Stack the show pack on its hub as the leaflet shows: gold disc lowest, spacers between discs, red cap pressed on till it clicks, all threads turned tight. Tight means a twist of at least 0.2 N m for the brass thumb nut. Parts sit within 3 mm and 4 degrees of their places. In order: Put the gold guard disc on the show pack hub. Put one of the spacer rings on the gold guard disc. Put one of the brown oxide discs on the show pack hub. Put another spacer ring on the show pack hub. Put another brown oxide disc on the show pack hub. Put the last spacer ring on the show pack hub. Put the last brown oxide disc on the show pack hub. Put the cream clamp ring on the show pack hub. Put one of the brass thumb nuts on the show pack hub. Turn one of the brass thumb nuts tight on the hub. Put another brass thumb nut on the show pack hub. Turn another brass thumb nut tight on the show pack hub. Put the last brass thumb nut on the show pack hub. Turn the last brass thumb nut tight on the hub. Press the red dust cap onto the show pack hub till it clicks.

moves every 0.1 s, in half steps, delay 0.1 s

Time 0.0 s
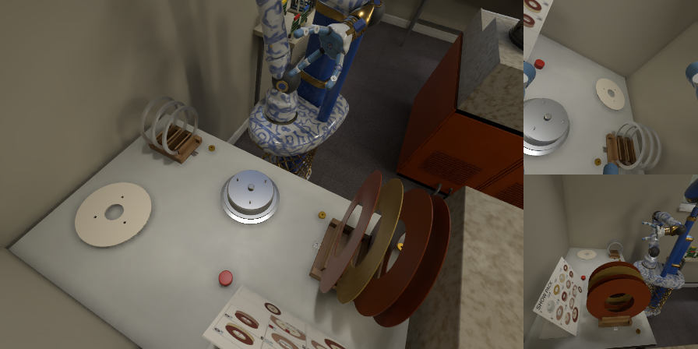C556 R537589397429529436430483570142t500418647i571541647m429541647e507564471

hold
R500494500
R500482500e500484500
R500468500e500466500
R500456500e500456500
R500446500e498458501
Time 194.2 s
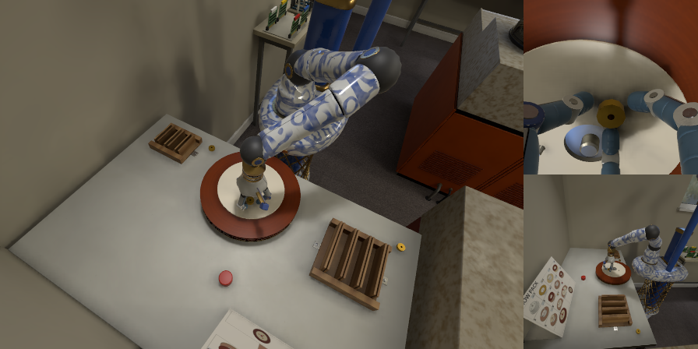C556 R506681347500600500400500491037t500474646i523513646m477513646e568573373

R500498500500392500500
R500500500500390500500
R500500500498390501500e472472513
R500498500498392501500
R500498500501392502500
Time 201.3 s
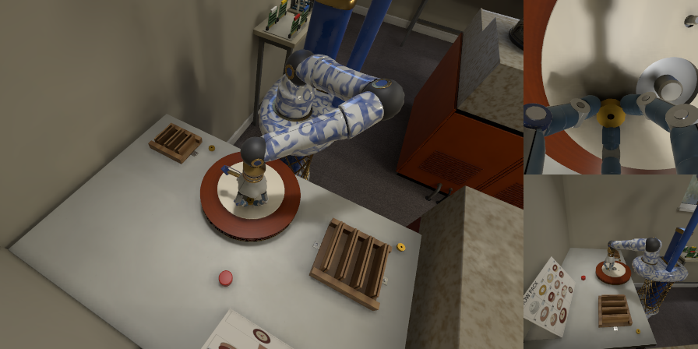C556 R506681346500600500581500559023t500480645i518510646m484510645e579590368

R500498500500482500500t500498500i501501500m498500500e500502500
R500498500500464500500t500496500i503501500m497501500
R500498500500434500500t500497500e496490501
R498500501500406500500t500499500
R500500500500394500500t500499500i502501500m497502500e490478503
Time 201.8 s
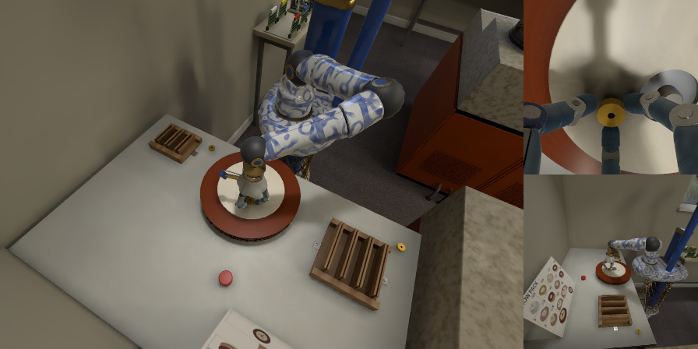C556 R505681347500600500554500584030t500476646i520511646m481511645e577588368

R500500500500392500500t500498501i502502500m497502501
R500500500500392500500e490478506
R501498502500392500500t500498501m498501501
R501498502498392501500i501501500e488476507
R498498501498392501500t500499500
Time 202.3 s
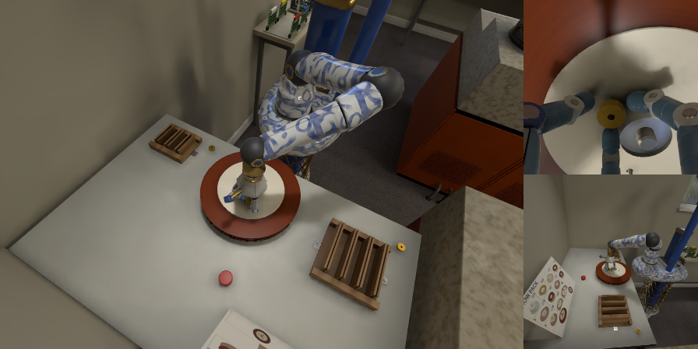C556 R506681347500600500457500590036t500474647i523513646m478513646e574581370

R500500500500394500500e484476506
R500500500500392500500
R500500500500392500500e482476507
R500498500500392500500
R500498500500392500500
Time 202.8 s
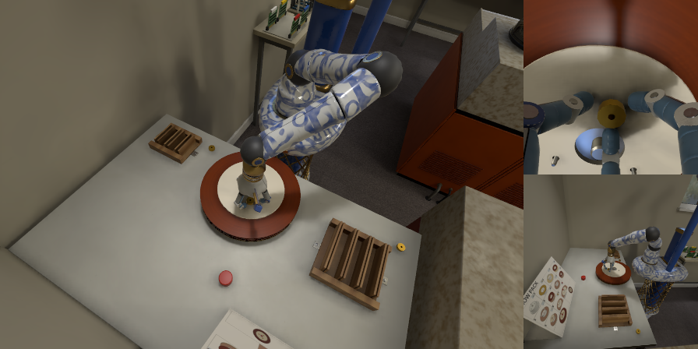C556 R505681347500600500401500512037t500473647i523514646m477513647e569574372

R500498500500392500500e476474509
R500500500500392500500
R500500500500392500500
R498498501498392501500e473474512
R500498500498394501500
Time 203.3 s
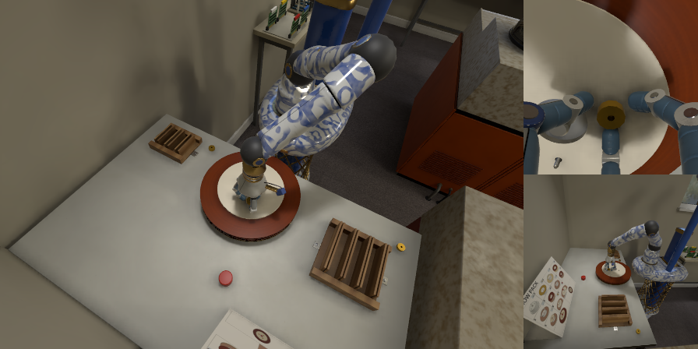C556 R505681347500600500437500423037t500473647i523514646m477513647e562566375

R502500499501392502500
R499500498501392502500e468476511
R498498501500392500500
R501498502500392500500e469478513
R500500500500392500500
